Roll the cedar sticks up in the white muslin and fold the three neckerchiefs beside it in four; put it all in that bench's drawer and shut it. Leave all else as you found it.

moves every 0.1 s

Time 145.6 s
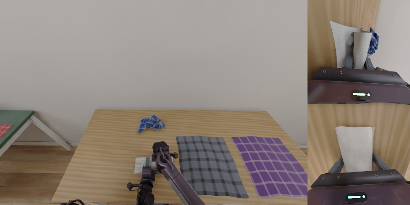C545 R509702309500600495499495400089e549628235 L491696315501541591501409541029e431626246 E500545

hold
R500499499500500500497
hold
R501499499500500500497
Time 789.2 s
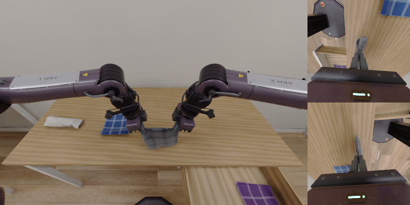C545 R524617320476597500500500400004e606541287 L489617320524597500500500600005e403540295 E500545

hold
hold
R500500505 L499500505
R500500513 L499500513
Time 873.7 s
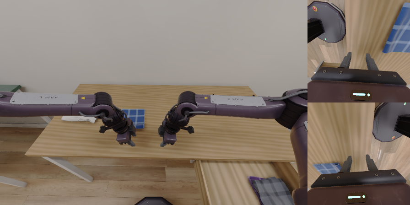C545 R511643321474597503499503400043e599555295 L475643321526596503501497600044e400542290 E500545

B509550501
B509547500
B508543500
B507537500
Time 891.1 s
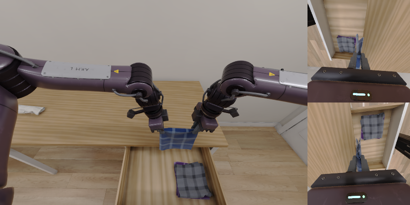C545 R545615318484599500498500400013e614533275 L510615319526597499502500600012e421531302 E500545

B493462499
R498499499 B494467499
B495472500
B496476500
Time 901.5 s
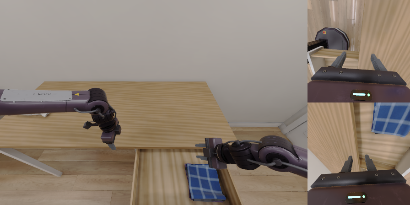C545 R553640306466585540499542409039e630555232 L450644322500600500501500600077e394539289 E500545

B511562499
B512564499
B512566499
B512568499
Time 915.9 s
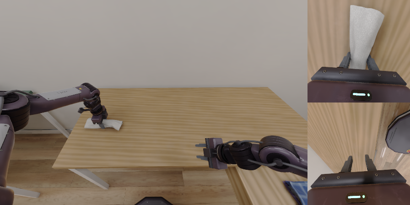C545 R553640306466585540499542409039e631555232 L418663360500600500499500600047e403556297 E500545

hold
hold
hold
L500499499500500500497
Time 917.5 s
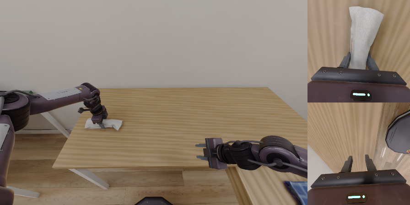C545 R553640306466585540499542409039e631555232 L418663361500600500499500600046e403556297 E500545

hold
hold
L500500499500500500497
hold
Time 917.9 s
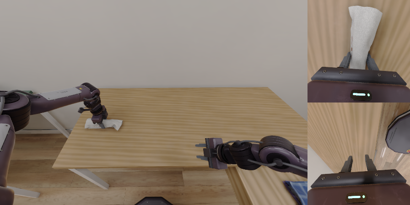C545 R553640306466585540499542409039e631555231 L418663361500600500499500600046e404556297 E500545

hold
hold
hold
hold
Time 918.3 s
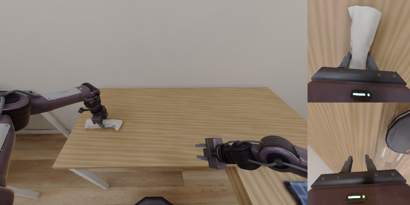C545 R553640306466585540499542409039e631555232 L418663361500600500499500600046e404556297 E500545

hold
hold
hold
hold
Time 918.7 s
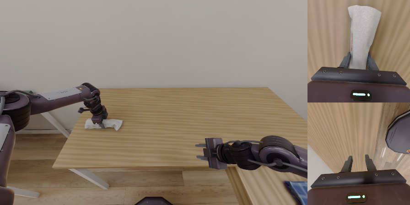C545 R553640306466585540499542409039e631555232 L418664361500600500499500600046e404556297 E500545

hold
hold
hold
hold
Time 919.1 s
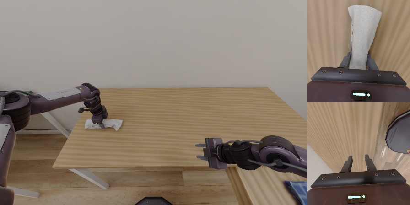C545 R553640306466585540499542409039e631555232 L418664361500600500499500600046e404556297 E500545

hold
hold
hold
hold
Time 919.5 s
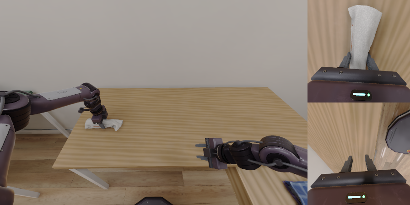C545 R553640306466585540499542409039e631555232 L418664361500600500499500600046e404556297 E500545

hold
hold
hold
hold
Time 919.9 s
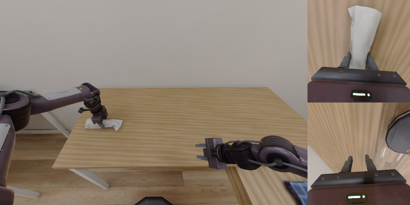C545 R553640306466585540499542409039e631555232 L418664361500600500499500600046e404556297 E500545

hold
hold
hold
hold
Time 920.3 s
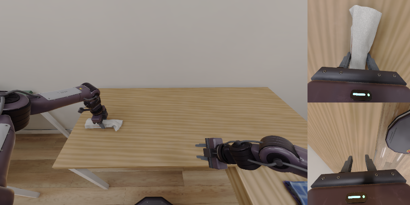C545 R553640306466585540499542409039e631555232 L418663361500600500499500600047e404556297 E500545

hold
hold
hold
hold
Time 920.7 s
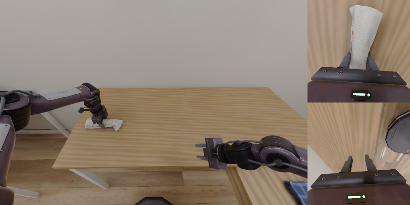C545 R553640306466585540499542409039e631555231 L418664361500600500499500600046e404556297 E500545

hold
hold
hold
L500494498
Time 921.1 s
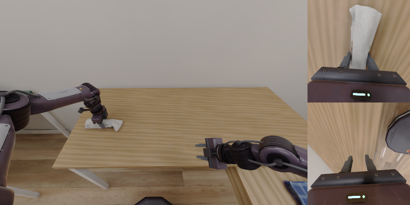C545 R553640306466585540499542409039e631555232 L418663361500600500499500600046e404556297 E500545

L501489498498500500500
L501484497497500500500
L503482495497500500500
L506481491496500500500
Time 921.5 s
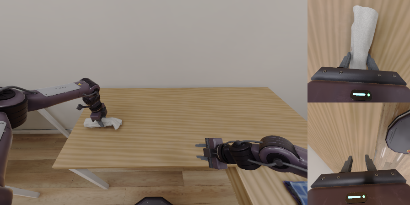C545 R553640306466585540499542409039e631555231 L419657359500600496499504600046e404553297 E500545

L511482488494500500500
L515483485493500500500
L518485482492500500500
L519486481493500499500e510493504
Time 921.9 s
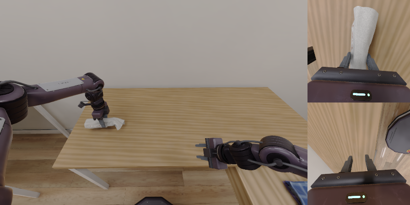C545 R553639306466585540499542409039e631554231 L426650353500599485499515599046e406549298 E500545

Re500499504 L520487482493500499500e509492505
L520488481493500500500
L522490481494500500500e510492505
L523493480495500500500e510490504
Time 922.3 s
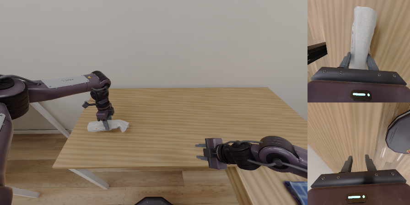C545 R553640306466585540499542409039e631554232 L436645345500597476499524597046e408546300 E500545

L525493481496500500500e507494503
L526495481497500500500e506499503
L526497481497500500500e506497503
L526497482497500500500e509494504
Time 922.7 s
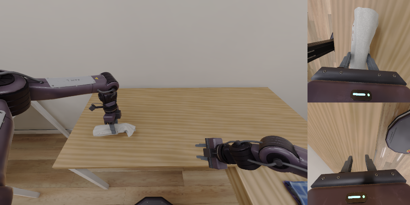C545 R553640306466585540499542409039e631554232 L446644338500596472499528596046e410543300 E500545

L526497482e510495504
L526497481498500499500
L526497481497500499500
L526497481497500500500e511499505
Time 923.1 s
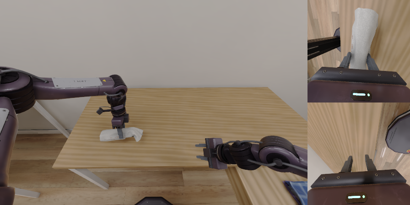C545 R553640306466585540499542409039e631555232 L459643329501595468499532595046e413542302 E500545

L525497482497500500500e514494505
L519497486e512495504
L512498490499500500497
L505499495
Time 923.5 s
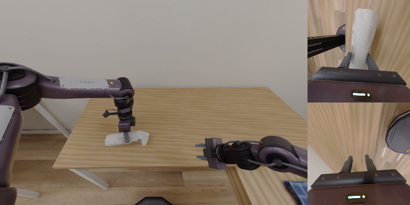C545 R553640306466585540499542409039e630555232 L466642324500594466499534594046e417541303 E500545

hold
L499499499
hold
hold
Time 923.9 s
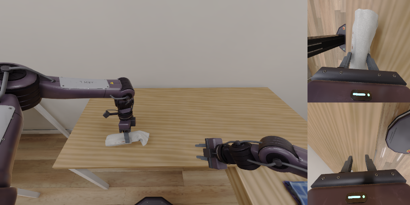C545 R553640306466585540499542409039e631555232 L467642324500594466499534594046e417541303 E500545

hold
hold
hold
hold
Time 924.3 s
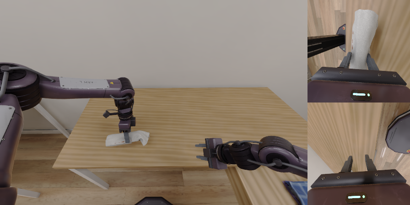C545 R553640306466585540499542409039e631555232 L467642324500594466499534594046e417541303 E500545

hold
hold
hold
hold
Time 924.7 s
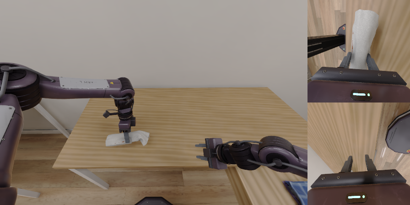C545 R553640306466585540499542409039e631555232 L467642324500594466499534594046e417541303 E500545

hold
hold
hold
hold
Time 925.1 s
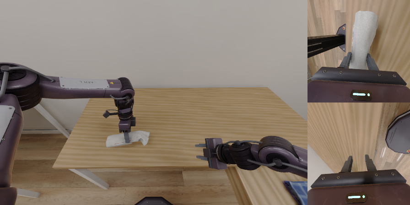C545 R553640306466585540499542409039e631555232 L467642324500594466499534594046e417541303 E500545

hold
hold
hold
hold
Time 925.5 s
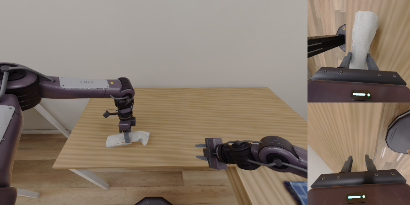C545 R553640306466585540499542409039e631555232 L467642324500594466499534594046e417541303 E500545

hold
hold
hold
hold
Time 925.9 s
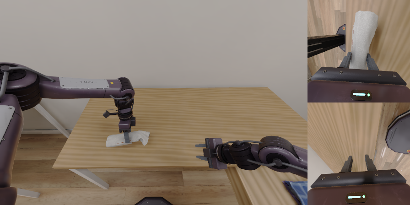C545 R553640306466585540499542409039e631555232 L467642324500594466499534594046e417541303 E500545

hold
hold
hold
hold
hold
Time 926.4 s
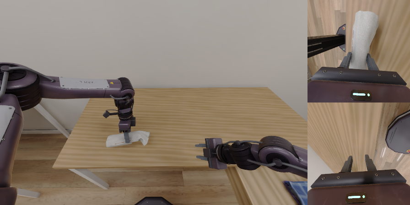C545 R553640306466585540499542409039e631555232 L467642324500594466499534594046e417541303 E500545

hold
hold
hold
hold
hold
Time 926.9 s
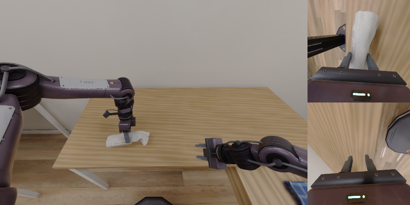C545 R553640306466585540499542409039e631555232 L467642324500594466499534594046e417541303 E500545

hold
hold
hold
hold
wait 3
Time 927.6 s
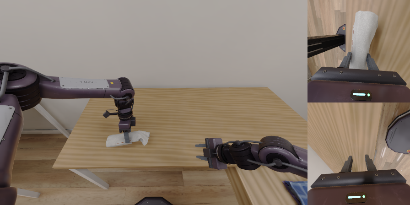C545 R553640306466585540499542409039e631555232 L467642324500594466499534594046e417541303 E500545

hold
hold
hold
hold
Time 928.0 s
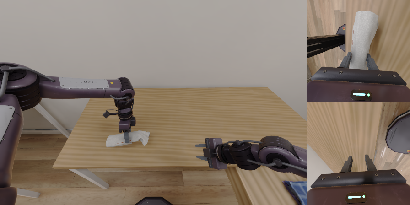C545 R553640306466585540499542409039e631555232 L467642324500594466499534594046e417541303 E500545

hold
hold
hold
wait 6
B500499500
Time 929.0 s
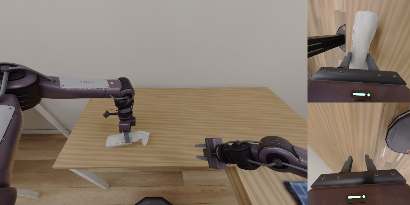C545 R553640306466585540499542409039e631555232 L467642324500594466499534594046e417541303 E500545

B499498500
B499496500
B499495500
B499494500
